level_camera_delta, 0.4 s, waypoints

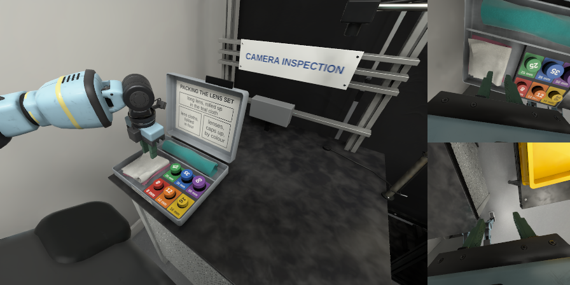R 449 310 -21, 0 100 0, 81 0 -58, 61. L -207 376 433, -11 99 8, 80 14 -58, 26. Base. Head 36 38. Camera 484, 0 62 79, 100 0 0

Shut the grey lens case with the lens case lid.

R500500500500500500500 L535403513497448484503 B500500500
